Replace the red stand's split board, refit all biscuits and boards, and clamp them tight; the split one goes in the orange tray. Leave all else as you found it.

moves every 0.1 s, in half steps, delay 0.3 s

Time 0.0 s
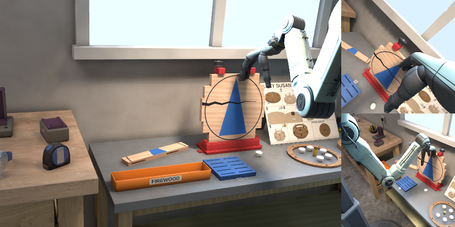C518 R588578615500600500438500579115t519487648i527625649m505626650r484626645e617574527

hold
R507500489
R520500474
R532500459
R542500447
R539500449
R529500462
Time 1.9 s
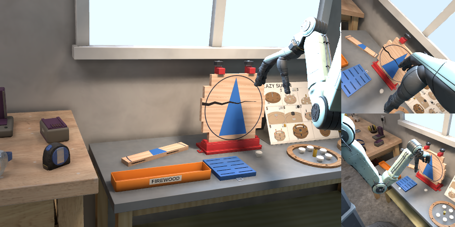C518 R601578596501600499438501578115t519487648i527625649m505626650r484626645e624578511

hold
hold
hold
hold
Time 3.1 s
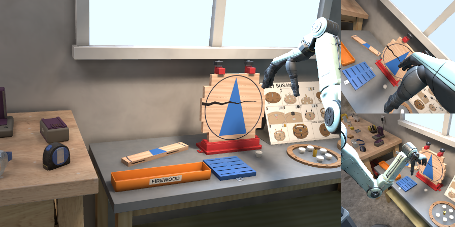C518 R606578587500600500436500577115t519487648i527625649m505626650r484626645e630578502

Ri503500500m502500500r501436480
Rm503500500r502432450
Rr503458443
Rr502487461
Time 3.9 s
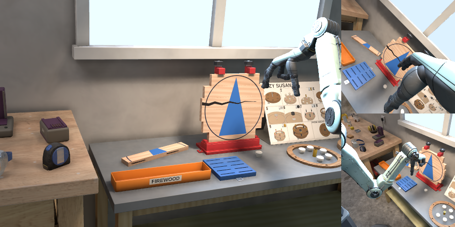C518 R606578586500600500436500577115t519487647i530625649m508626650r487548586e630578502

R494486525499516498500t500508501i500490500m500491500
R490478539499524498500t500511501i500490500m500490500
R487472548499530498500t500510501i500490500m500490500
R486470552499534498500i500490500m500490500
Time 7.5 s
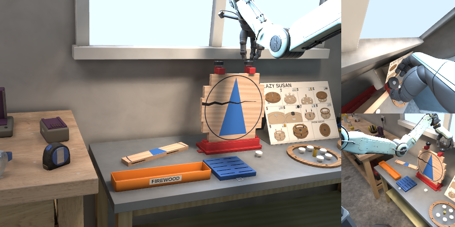C518 R587559650504599490572504569055t519519648i531593650m508593650r487549580e597533558

hold
hold
Rt500503500i500498500m500498500
Rt500507500i500495500m500494500
Rt500510500i500492500m500491500
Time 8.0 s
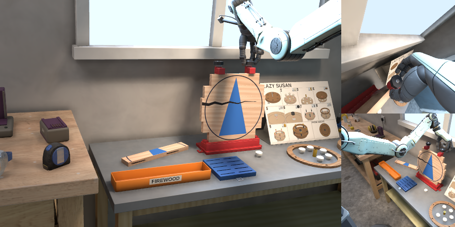C518 R587563649504599490572504569055t519519648i531593650m508593650r487549580e597534557

Rt500511500i500490500m500490500
Rt500510500i500489500m500490500
Rt500497500i500496500m500499500
Rt500504499i500499500m500497499r500500499
Rt501514497i499496499m500494497r500500497
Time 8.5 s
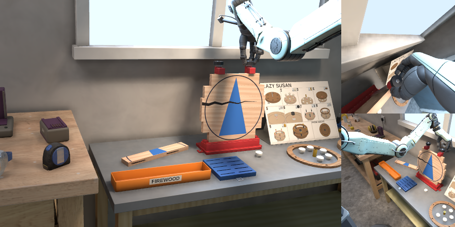C518 R587563649504599490572504569038t519527649i531585650m508584650r487549580e597534557

Rt502522495i499492498m500490497r500500496
Rt502523494i499491497m499490496
R500500500500492500500t502523494i499489497m499488496r500500497
R500500500499464504500r500500497
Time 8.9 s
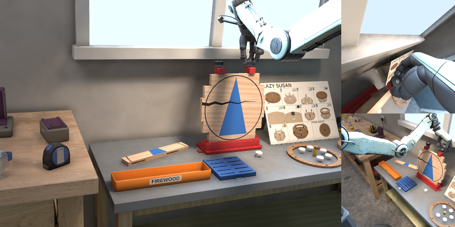C518 R587563649504599490572504569036t519527649i531583650m508583650r487549579e597534557

R502500501498434508500r500500497
R502498501497422510500r500500497
R502500501497418510500t500522494i498491498r500501497
R502500501497416510500
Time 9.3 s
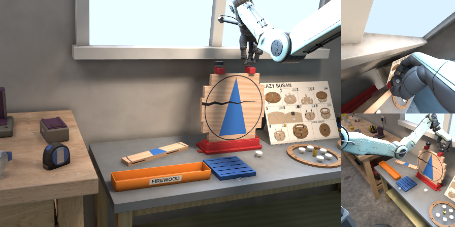C518 R587563649504599490563505577034t520529648i531581650m507582650r487549574e599537555

R502500501497414510500r500501497
R502500501497414510500
R502500501497416510500
R501500502495422509500t499522494r500501498
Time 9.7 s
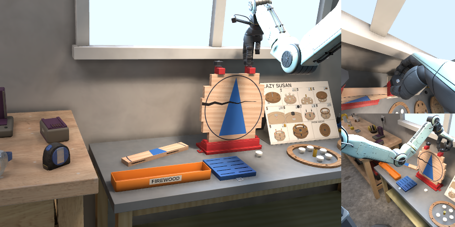C518 R587563649505599490506510599034t521529649i531582650m507582650r487550571e609545552

R501500502498450508500
R501498502498482506500
hold
R501500502500500500500
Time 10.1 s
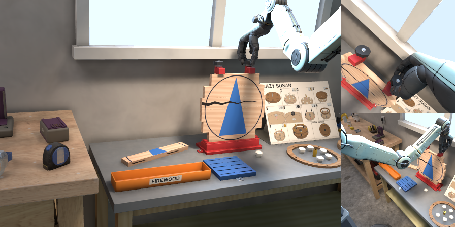C518 R587563649505599490445511583034t521529649i531582650m507582650r487550568e617542557

Rt497522494m501489496r500501500
hold
R502500501t498518496i499492498m500491497
R505498497t499507499i500497499m500496499
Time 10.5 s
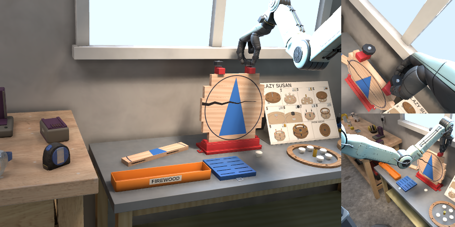C518 R587563649504599491438510578034t521529649i531582650m507582650r487551567e619541558

R507498492t501500500i500501500m499500500r500499500
R496498480t500499500
R481498465t500498500i499499500m500499499
R483496453t500497500i499500500m500498499
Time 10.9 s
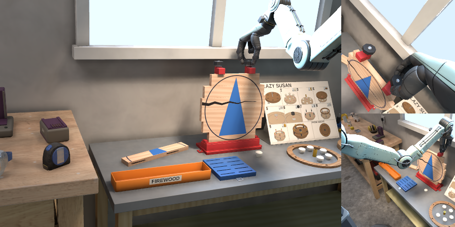C518 R587563649504599491438510578034t521529649i531582650m508583650r487552567e619541557

R496496444t500496500i500503500m500496498
R518496447t500494500i500506500m500496498r500499503
R541496456t499493500i500508500m500496497r500499506
R556496480m500495497r500499508
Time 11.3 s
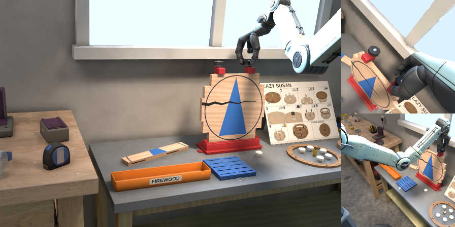C518 R585563644504600492438509578041t521528649i531583650m507593652r487551567e618545554

R560498504t499497500m499494497r500499507
R556502523m498497499r500499506
R546508533m498502501r500499504
R532510539m498504502
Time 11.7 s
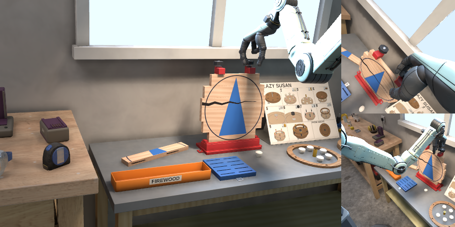C518 R589561634504600492437509577052t521521649i531592650m510593649r487550573e621551549

R520510544m499504501
R503510547i500508501m500503501
R484510547i501510501
R462510535i501512501
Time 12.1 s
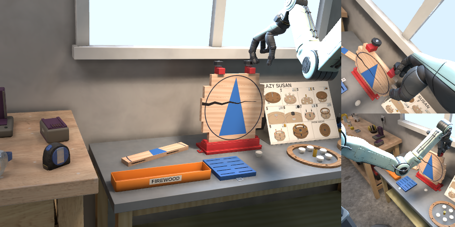C518 R600561640503600491437509577049t520520649i531586649m508590649r487548579e626548552

R447508515i502513501
R447504490
R454498472i502503500
R464498466i502499500
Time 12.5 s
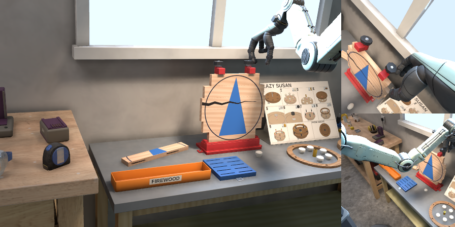C518 R598562649504599491438510578053t520520649i529591650m508593650r487548579e625542558

R467498471i500496500
R476498463i499494500m501494499
R491496455
R514496454m501491499
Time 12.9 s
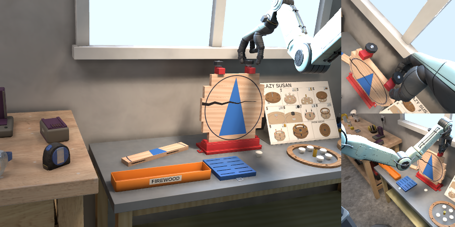C518 R589562646504600491438510578059t520520649i531599650m507596650r487548579e619544555

R535496460m500489499
R550496482m499488498
R557498505m498490498
R556502523
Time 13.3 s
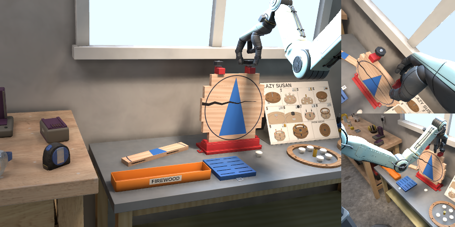C518 R585562638504600491438509578058t520520649i531593650m509599650r487548579e618549551

R544508532m498502501
R531508537m498505502
R520508544m499505501
R504510549i500508501m500505501
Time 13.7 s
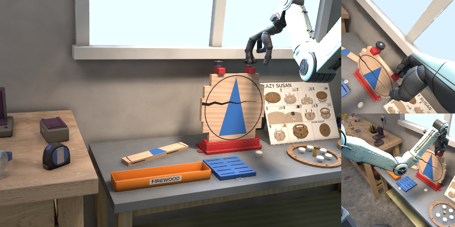C518 R596560636504600492437509578050t520519649i531593650m509584648r487548579e623550551

R485512550i500511501
R464512537i501513501
R447508515i502513501
R448502491i502508500
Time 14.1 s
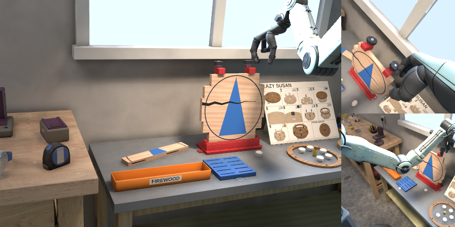C518 R601561644504600491438509578049t520520649i530584649m507591650r487548579e626545555

R454498472
R464498468i502498500
R467498471i500495500
R476498463i499494500m501495499
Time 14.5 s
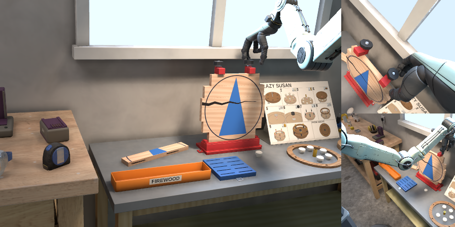C518 R592562649504599490438510578057t520520649i530600650m508592650r487548579e622542558

R491496453m501493499
R514494454m501491498
R536494463i500499500m500490498
R551496484m499489498
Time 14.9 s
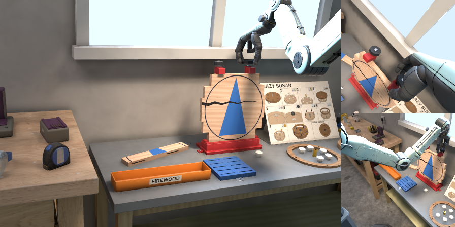C518 R585562642504600491438509578058t520520649i531595650m508599651r487548579e618546554

R555498504m498491498
R554502523
R546508533
R532508539m498504502
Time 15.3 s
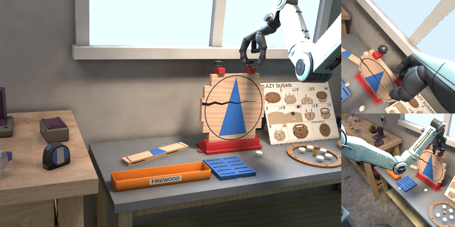C518 R589560634504600491437509577054t520520649i531593650m511591649r487548579e621550550

R522508544m499505502
R504510549i500508500m500505501
R485512550i500511501
R464510537i501513501
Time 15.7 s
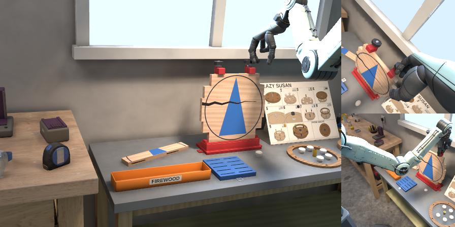C518 R599560639503600491438509578048t520520649i531586649m508587648r487548579e625548553

R447508517i502514501
R446504492i503509501
R454498472
R464496468i501498500
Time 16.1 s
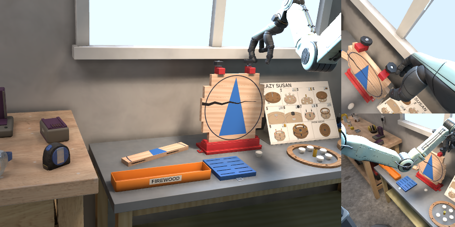C518 R599561649504599490439510578053t520520649i529590650m508592649r487548579e624542558

R469498472i499494500
R478498464
R491496453i499496500m501493499
R514494454m501491499
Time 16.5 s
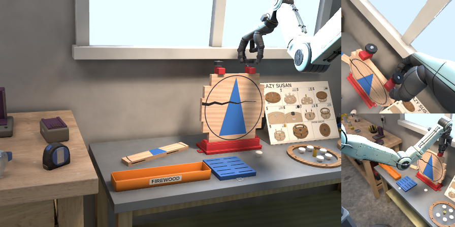C518 R588561645504600491439510578059t520520649i532599650m507597650r487548579e619544556

R536494463m500490499
R551496484i500499500m499490499
R555498506m498492499
R554502523
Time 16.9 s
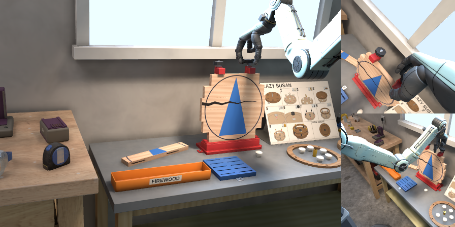C518 R585561637504600491438509578057t520520649i531593650m510598650r487548579e618549551

R546508533
R532508539m498504501
R522508544i500504500m498504501
R502508549i500508500m500505500
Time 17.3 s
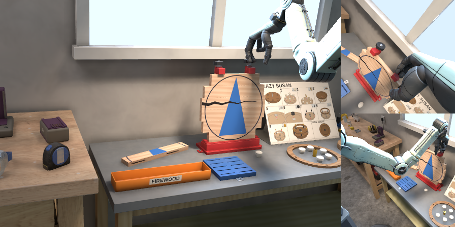C518 R595559636504600492438509578050t520519649i530593650m509585648r487548579e623549551

R483510549i501510500m501504500
R464508535i502512501
R450506514i502510501
R449502489
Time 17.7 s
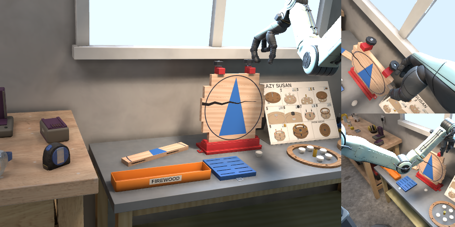C518 R601560643504600491438509578049t520520649i530586649m507590650r487548579e626544556

R459498475i501500500
R477498487i501498500
R485500508i500496500
R489502515i499495500m500497500
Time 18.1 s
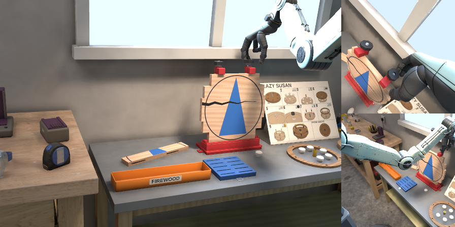C518 R592562649504599490438510578057t520520649i531599650m508593649r487548579e621541558

R490500514
hold
Ri500499500
hold
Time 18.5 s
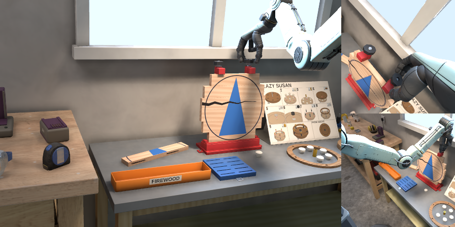C518 R588561648504599490438510578056t520519649i531595650m508593650r487548579e619541558

hold
R499500502501520498500t500501500i500499500m500499500
R499500502501538496500t500504500i500495500m500495500
R498502499501528498500t500508500i500492500m500492500
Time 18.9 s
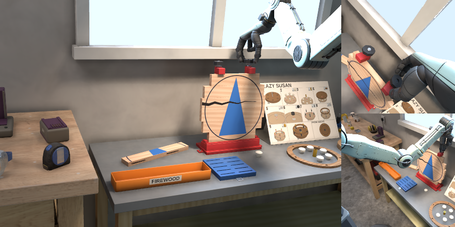C518 R587561649504599490438510578054t520519649i531593650m508593650r487548579e619540558

Rt499510500i500490500m500490500
Rt499511500m500495500
Rt500499500i500495500m500499500
Rt500502499i500498499m500498499
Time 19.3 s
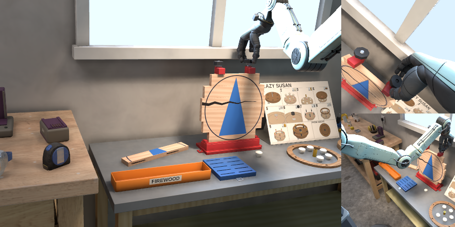C518 R587562649503599490454510588046t520523649i531588650m508588650r487548579e617542556

Rt501509498i499495499m500494498r500500497
R500500500t501512497r500500496
R500498500500494500500t501511498i499495499
R500498500500486500500t501512498i499494499m500494499r500500497
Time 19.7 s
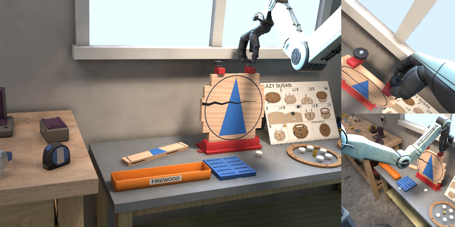C518 R587562649503599490454510588038t520527649i531583650m508584650r487548579e617542556

R500498500499478502500i499493498m500493498r500500497
R500498500499472504500r500500497
R500498500499472504500t501513497r500501497
R500492500499476504500t501516497i499493499m500493498r500501497
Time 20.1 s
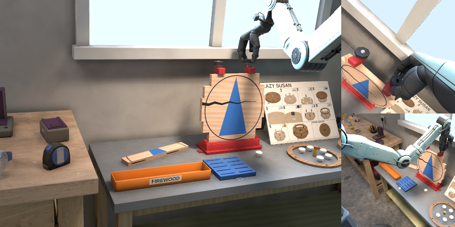C518 R587561649504599490449511586036t520528648i531583650m508583650r487548575e617542557

R499474502499486502500t501517496i499492498r500501497
R500458500m499492497r500501497
R510458482508502502500
R520468462515504505500r500502499
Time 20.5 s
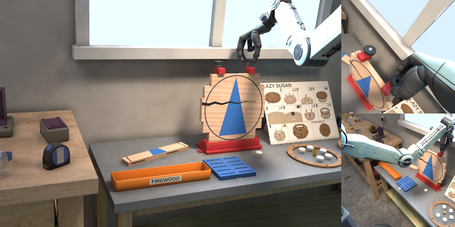C518 R587561650504599490433510574035t520528649i531582650m508582650r487549571e619539560

R529496446519504506500
R534516437520506504500
R535532433520506504500
R537550432515508505500
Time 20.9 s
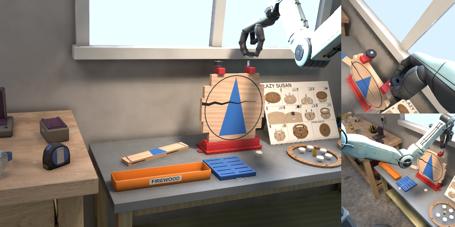C518 R588553647503600494432506573035t520529648i531582650m507582649r487550568e621541558

R539570433511508503500
R538584443504510501500
R535590452498510501500
R533592460494510500500
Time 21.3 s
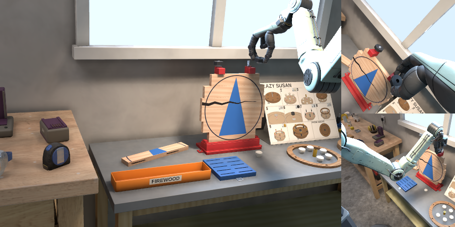C518 R595557635499599511435491576035t520528648i531582650m507582649r487552568e626559540

R533592460494510498500
R533592460494510498500
R534592458494510500500
R533590460496510501500
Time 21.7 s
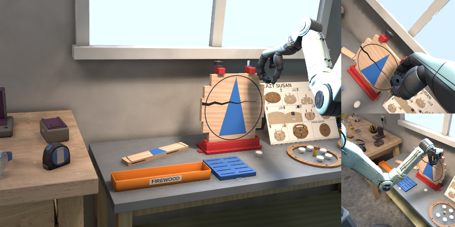C518 R605578622498599512442489581035t520528648i531582650m507582649r487552568e629571521

R531590459496510499500
R533592460494510498500
R533592460494510498500
R531590459496510499500
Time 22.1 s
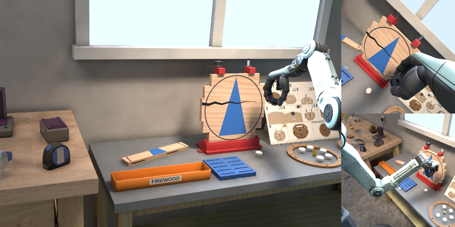C518 R612599612499600509449492585035t520528648i531582650m507582649r487552568e631577505

R534592458496510501500
R533592460496508501500
R533590460496508499500
R530588463496510499500
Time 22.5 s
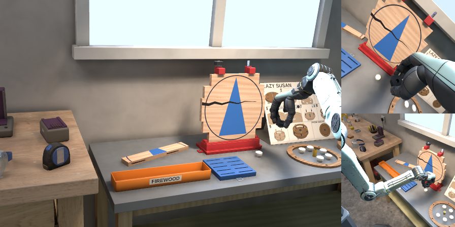C518 R619619603500600505455496589035t520528648i531582650m507582649r487552568e632580492

R527586466496510499500
R517576478
R510560488498502499500
R504540495
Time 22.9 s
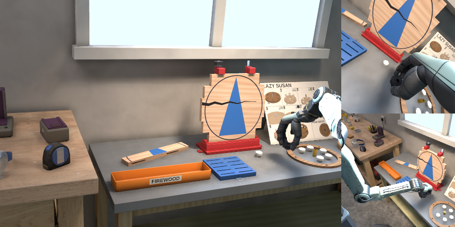C518 R627640594500600501462499592035t520528648i531582650m507582649r487552568e631581483

R501522498
R498508499
Rt500516496m501493498r500500499
R500498500
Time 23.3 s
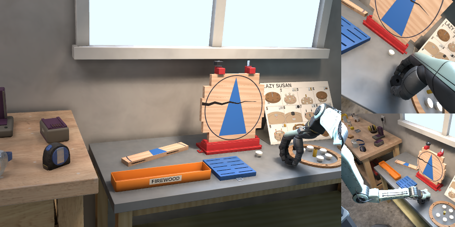C518 R629654591500600499464501593035t520528648i531582650m507582649r487552568e631581481

hold
hold
hold
Rt500507499i499496499m500496499
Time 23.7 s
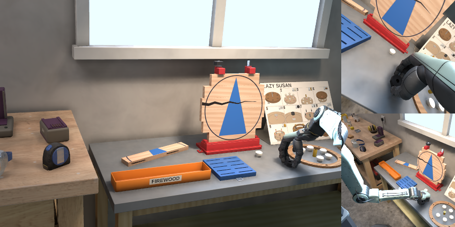C518 R629655591500600499464501593035t519528648i531582650m508582650r487552567e631581481

Rt500499500i500501500m499500500
Rm500501500
Ri500501500
Rt500500499i500501500m501501500
R500496500t500499500i500502500m500502500
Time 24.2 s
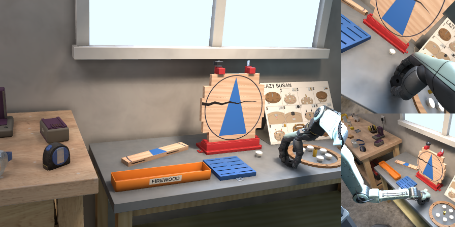C518 R629655591500600499464501593037t519527649i531583650m508583650r487552567e631581481

R500478500t500495500i500505500m500506500r500499501
R499458502t500492500i500508500m500509499r500498506
R496440505502500501500t501490500i500510500m500511500r500497508
R493426510504500501500i500508500r500497508
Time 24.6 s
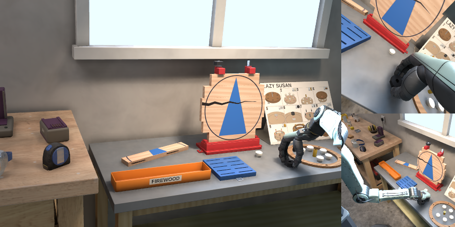C518 R629655591500600499464501593039t519526648i531584650m509585650r487552567e631581481

R484414524506500500500i500505500r500499506
R478408537510500501500r500500504
R474406544512500502500
R474406544512500502500
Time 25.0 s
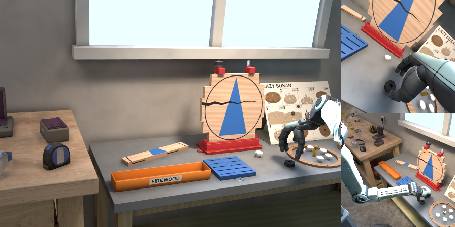C518 R629642592500600501464499593061t519516648i531595650m509596650r487548575e631581480

R474404544511500503500r500500501
R475406542511500503500
R474406544512500502500
R474406544512500502500
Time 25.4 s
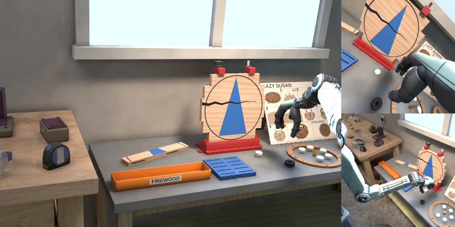C518 R623621602499599510464490593063t520515648i531597650m509597650r487548579e631580485

R474406544512500502500
R474406544512500502500
R474406544511500503500
R472406544510500503500
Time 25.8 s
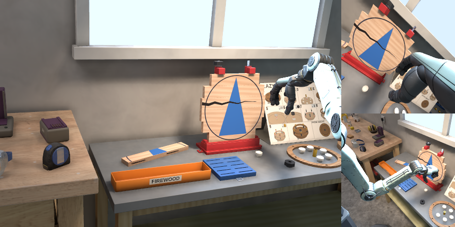C518 R618602611498598518465482592064t520515648i531597650m509597650r487548580e631579495

R469408547506500500500
R467412553
R462420557496498499500
R456428562488500498500
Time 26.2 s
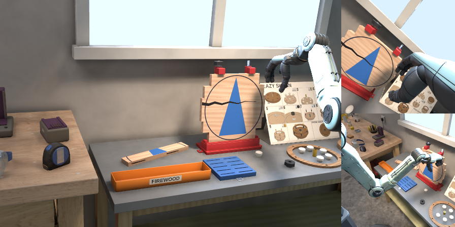C518 R611578622496596527465473590064t520515648i531597650m509597650r487548580e630576508

R457444560478500496500
R458460556473500494500
R459474552470500495500
R461486547468500495500
